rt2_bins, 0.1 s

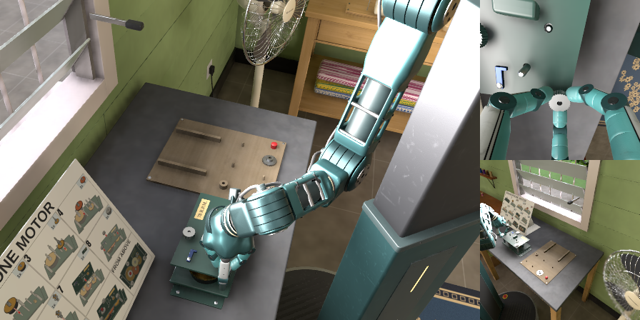R -10 378 95, -1 0 -100, -86 -51 1, 20, tips 0 -18 152, 15 9 152, -16 9 152. Base. Camera -456 617 892, 63 -34 -70, -40 -91 9

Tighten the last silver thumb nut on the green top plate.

0 128 128 128 129 127 124 245 128 125 129 131 130 129 125 130 129 128 128 128
